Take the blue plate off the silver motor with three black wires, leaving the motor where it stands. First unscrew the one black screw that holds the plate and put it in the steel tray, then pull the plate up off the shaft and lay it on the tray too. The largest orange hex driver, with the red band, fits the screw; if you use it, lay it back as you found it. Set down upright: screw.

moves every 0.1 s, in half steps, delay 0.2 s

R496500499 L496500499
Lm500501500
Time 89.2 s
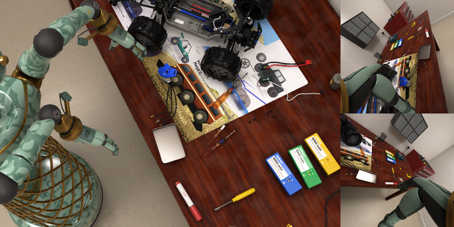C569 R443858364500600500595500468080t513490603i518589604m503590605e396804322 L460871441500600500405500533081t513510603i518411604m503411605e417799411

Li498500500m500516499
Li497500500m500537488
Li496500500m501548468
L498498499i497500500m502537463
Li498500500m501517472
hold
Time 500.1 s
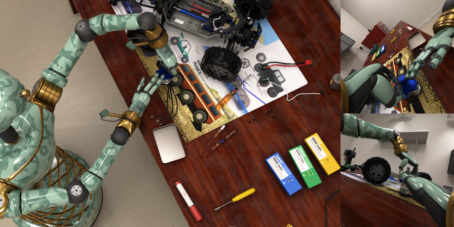C569 R469918431503565576571445544025t546587563i522620581m504629586e420904342 L491905442500600500430500572000t515468590i516454592m505463553e426880465

Rm494487511 L496498499501470498500
L496498499500468500500
Rm493488510 L498498499500466500500
Rm493489509 L498498499500466500500
Rm493490509 L496500499500468500500t501493496i501506497
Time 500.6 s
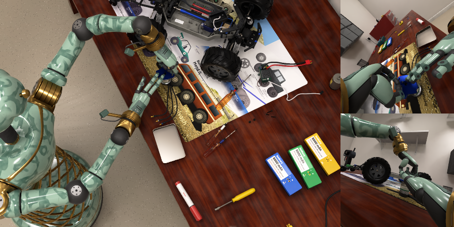C569 R469918431503565576571445543024t546587563i522620581m504628587e420904342 L490905442500600500416500554000t514468591i516455592m505463553e423882467

L496502499498468499500m500499500
L498500499498468499500
L498500499500480500500t501493496
hold
hold
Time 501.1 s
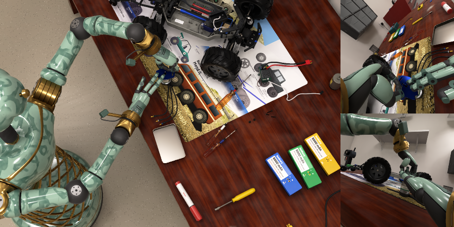C569 R468918431503565576571445544025t546587563i522620581m503629585e420904342 L490905442501600500403501526000t515466590i516457590m505462553e422883469

R494500498500500500500
hold
hold
Rm496490509 Li501505497
Rm496491508 Lt501494496
Rm497491508
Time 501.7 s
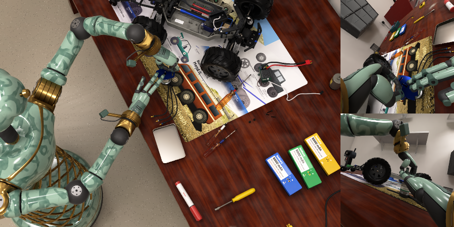C569 R469918431504565576571444544024t546587563i522620581m502628587e420904341 L490905442500600500403501525000t515466590i516457590m505462553e422883469

Rm497492508 L498498499501510498500t501496497i500502498m500501501
L499498498499524498500t500503499i499496500m500501504
Rm497492507 L499500498499534498500t500509500i498490501m500501508
Rm498492507 L498500499499536496500t500510501i498489502m500500506
L496498499497534495500t500507502i499493502m500500505
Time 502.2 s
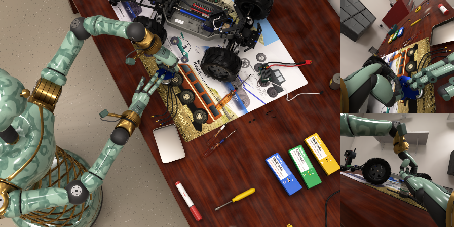C569 R469918431504565576571444544024t546587563i522620581m502628587e420904341 L491905442501600499406502534000t515466589i517456590m505463554e422883469

Rm498493506 L497498497499534498500i499497501m500500503
R494502498 L497500497499536498500t500500501
L497500497499536498500
Rm498494506 L498504499499524498500t500499500i500501500
L496510499
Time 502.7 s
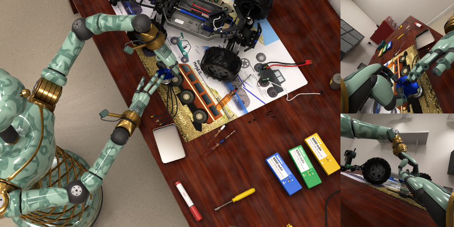C569 R469918431504565576571445544024t546587563i522620581m503627587e420904341 L491905442504600496423505564007t515475591i515447592m505463562e423882468

Rm498495506 L496508499t500499500
hold
hold
R494504498 L496502499
R494506498 L496504499t500498500i500502500
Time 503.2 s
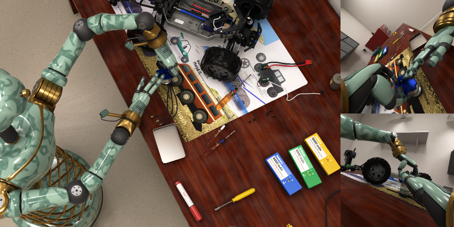C569 R469918431504565576571445544024t546587563i522620581m503628587e420904341 L491906442504600495430506571006t515473591i515447592m505463562e424882467

Rm497495505 L496504499t500499499i500503499
Rm497495505 L496504499t500499500i500502500
Lt500498499i500503499
Rm497495505 L498502499t501495498i501505497m500500497
Lt501492497i502508496
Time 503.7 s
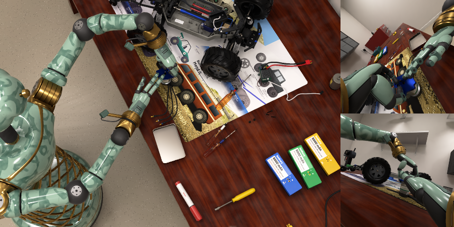C569 R469918431504565576571445544024t546587563i522620581m504629586e420904342 L491907442504600495430506571003t515472590i515450592m506463562e424883467

Lt500501501i500498501m500500501
Lm500500502
Rm496494505 Lt499504502i498494502
Lt500504502i499497501
Li499498501
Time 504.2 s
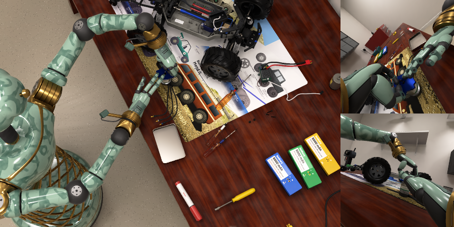C569 R469918431504565576571445544025t546587563i522620581m504629586e420904342 L491907442504600495430506571000t515470589i516451591m506463562e424883467

Rm496494506 Lt500497501i500503500
Rm496493506 Lt500496501i501505500
R494502498
Rm497493507 Lt500496500i501505500
Rm497494506 Lt500500499i500502499
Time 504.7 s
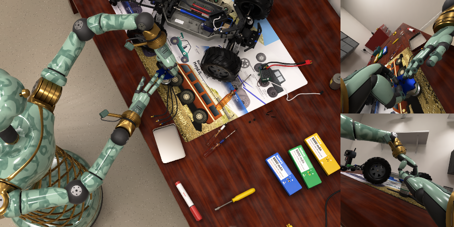C569 R469918431503565576571445544024t546587563i522620581m503628585e420904342 L490907442504600495430506571000t515469591i515452592m506463562e424883467

Rm497495506 Lt501495496i501506496m500500499
Rm497494507 L498504499t502490494i502509494m500500497
Lt502489494i502510494
Rm497494506 Lm500500497
Lt501490495i499509495m500500497
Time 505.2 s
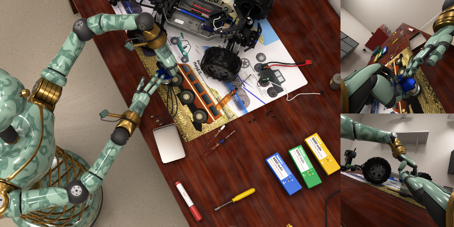C569 R469918431503565576571445544025t546587563i522620581m504629585e420904342 L491907442504600495430506571000t515467589i518455590m506463560e424883467

hold
Lm500500497
hold
hold
Rm497494506 L498500499m500500498
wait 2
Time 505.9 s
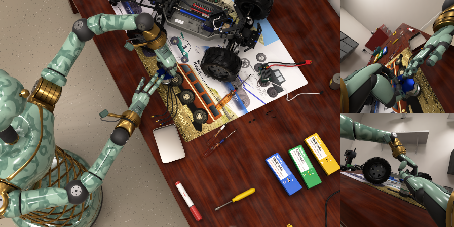C569 R468918431503565576571445544025t546587563i522620581m504629585e420904342 L490907442504600495430506571000t515467589i516455591m506463555e424883467

Lm500499498
Rm497494507
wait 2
Rm497495506
Rm497495505
Rm497495506
hold
R494504500
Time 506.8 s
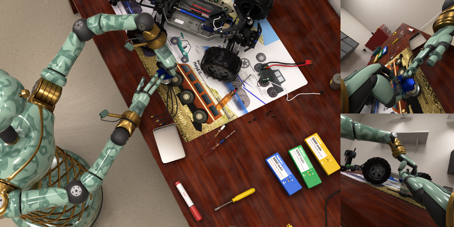C569 R469918431504565576571445544025t546587563i522620581m504629586e420904342 L490907442504600495430506571000t515467589i516455591m506462552e424883467

Lt501492496i501508495
Rm497495505 Lt500497498i500503498
Rm497495505 L498500499t500501500i500499500
Rm497496504 Lt500503500i499497500
Lt500504500i500496500
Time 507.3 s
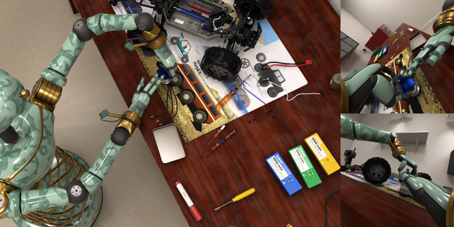C569 R469918431504565576571444544025t546587563i522620581m504629586e420904342 L490907442504600495430506571000t515466589i518456591m506462552e424883467

Rm497495504
Rm497495505 Lt500503500
Rm497494506 Li499499500
hold
hold
Rm497494506 L498500499
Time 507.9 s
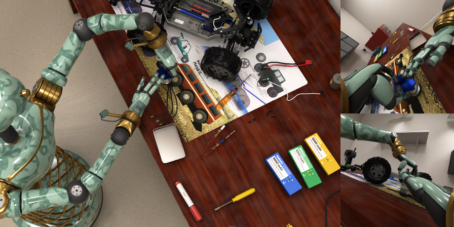C569 R469918431503565576571445544025t546587563i522620581m504629585e420904342 L491907442504600495430506571002t515471589i516451591m506462552e424883467

hold
Rm497493507
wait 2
L496498499t499501501i500499500
Rm497493507
L498498499i500498501m500500502
Rm497493508 Li500498500m500501503
Rm497492508 Lm500501505
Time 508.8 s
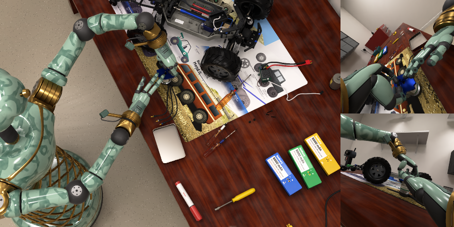C569 R469918431504565576571445544025t546587563i522620581m504629585e420904342 L491907442504600495430506571004t515472590i516450591m506462552e424883467

Rm497493508 Li499499500m500501506
Lm500501506
Lt500501500
Rm497492507 Lm500500503
Rm497492508
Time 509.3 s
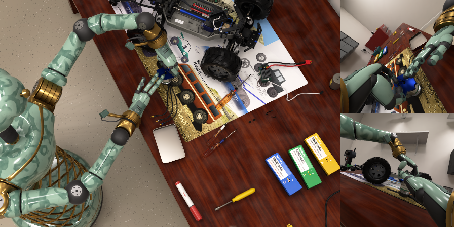C569 R469918431504565576571445544025t546587563i522620581m504629586e420904341 L491907442504600495430506571004t515472590i515448591m506464560e424882467

Rm497492507
Rm497493506
L498502499t500496500i500504500
hold
Rm497492507 Li501505500
Rm497492508 Lt500497500i501505500
Li501505500
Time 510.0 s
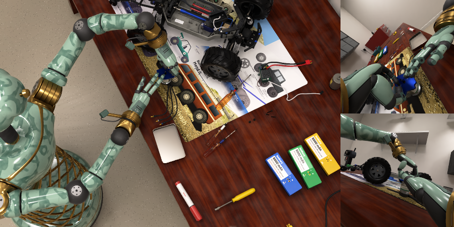C569 R469918431504565576571445544024t546587563i522620581m504628585e420904342 L491907442504600495430506571001t515471590i515450592m506464562e424882467

Lt500498500i500501500
Lt500500499i500502499
Lt501495497i501506496m500500498
Lt502491495i502510494m500500497
Lt502490495i502510494
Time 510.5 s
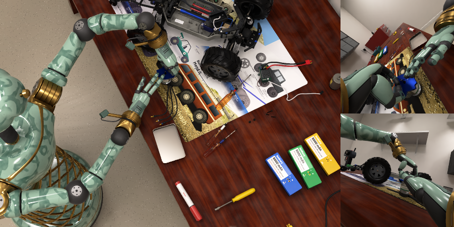C569 R469918431504565576571445544024t546587563i522620581m504628586e420904342 L491907442504600495430506571000t514469590i516454591m506464562e424882467

Lt502491495i502509495m500500497
L495500496m500500497
Rm496493508 Lt501491495i502510495
Lm500500497
Rm495494507 Lt501490495
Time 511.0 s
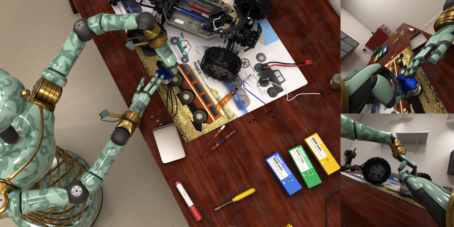C569 R469918431504564576571444543024t546587563i522620581m504628586e420904342 L491907442504600495430506571000t515467589i516456590m506463557e424882467

Rm495494506
Rm495495505 Lm500500498
Rm495494506
hold
Rm495495505 L498500499m500499499
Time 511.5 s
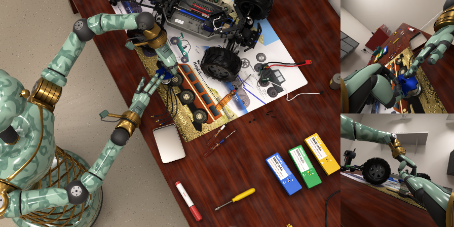C569 R469918430504564577571444543024t546587563i522620581m504628587e420904341 L491907442504600495430506571000t514467589i516457591m506463554e424882467

Rm495495504
Rm495495504
Rm495495504 Lt502490495i502510494
Rm494496503
Rm494496503 Lt502493496i501507495m500500501
Rm494496502 L497502497t502500499i500499499m499500505
Rm494496502 Lt501508501i499491501m499501507
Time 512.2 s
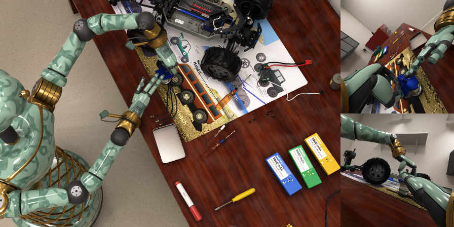C569 R469918430505564577570443543024t546587563i522620581m504627588e420904341 L491906442504600495430506571000t514465589i516458591m506462553e424882467

Rm494497501 Lt500509501i498489501m500500505
Rm494498500 Lt501509502m500500505
Rm496498499
Rm497499498
Rm497499498 L496500499i500501500
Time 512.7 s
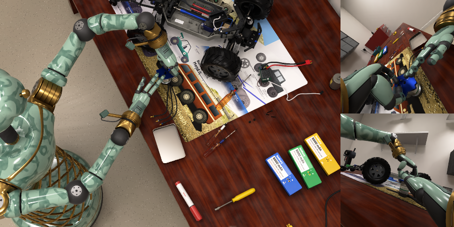C569 R469918431504564576571444543024t546587563i522620581m502628587e420904342 L491907442504600495430506571004t514472590i515449591m505463560e424882467

Rm498500498 Lt500501501
Rm498498501 L496498499
hold
Rm499497503
Rm499497504 Lt500500501
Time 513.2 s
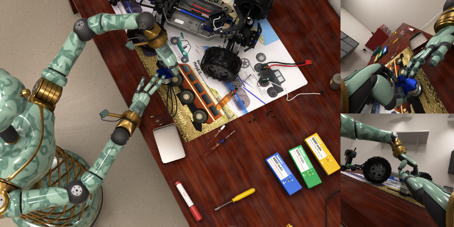C569 R469919431503565576571445544025t546587563i522620581m502630582e420904342 L491907442504600495430506571006t515474590i515448592m505463562e424882467

Rm499497505 Lt500499500
hold
Rm499497505
Rm499496505
R492506500499500504500m499496505 L494500498
R492510500498500508500m499496505
R492510500496502507500m498495506
Rm497493508 L498502499
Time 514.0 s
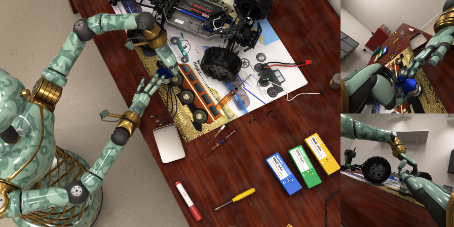C569 R469919430502565576572447544026t546587563i522620581m505632581e420904342 L491906442504600495430506571005t515473591i515448592m505463562e424882467

R494506500m495492510
hold
Rm494491511
Rm494492510
Rm493491510
Rm493491511
Rm492490511
Rm492489512
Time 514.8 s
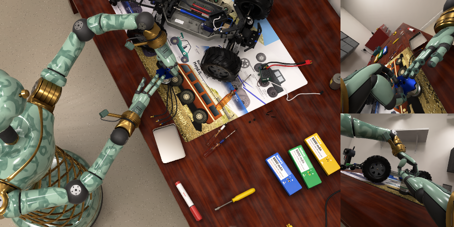C569 R468919430503566575573447543026t546587563i523621581m506633581e420904342 L491907442504600495430506571005t515473591i515448592m505463562e424882467

L498502499
Rm492488512
Rm492488512
Rm492487513 L500502500
Rm492485514
Lt499500500
Rm492484515
L498502499
Lt499496500i500505500
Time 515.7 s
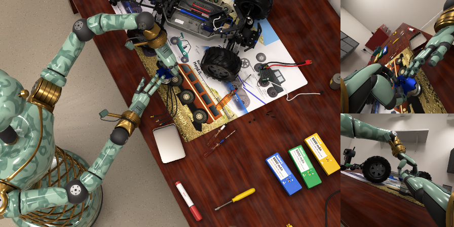C569 R468919430503565576572446543026t546587563i523621581m504631583e420904342 L491907442504600495430506571005t515473590i515448592m505463562e424882467

Rm492484515
Rm492483515 Li500505500
Lt501497500i501505500
Rm492482516 Li501505500
Lt500502500i500503500
Lt500499498i500502498
Rm491482516 L496502499t501495497i501505496m500500497
Lt502491496i502507495
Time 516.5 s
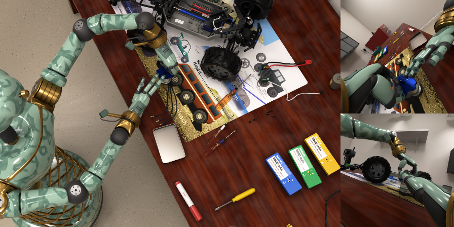C569 R469919430503565576572446543025t546587563i523621581m504631583e420904342 L491907442504600495430506571000t514470590i516455592m505463562e424882467

Rm491481517
Rm491480517 L498500499i501507497m500500497
Rm492480517 Lt501495498i499505498
Rm492479517 Lt500499500i498502499m500500497
Lt500498499i498503498
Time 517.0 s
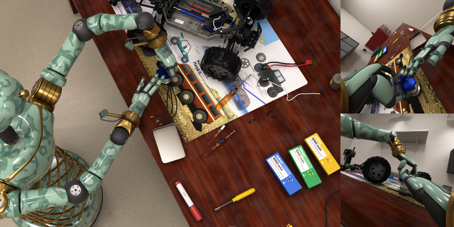C569 R468919430504565576572446543025t546587563i523621581m503630584e420903342 L491907442504600495430506571000t515467589i519456591m505463558e424883467

Rm492479518 Lt500496499i499505498m500500498
Rm492479518 Lt501494498i501506497m500500498
Rm492478518 Lt501493497m500500498
Rm492479518 Lt501492496i501507496m500500498
Rm492479517 Lm500499498
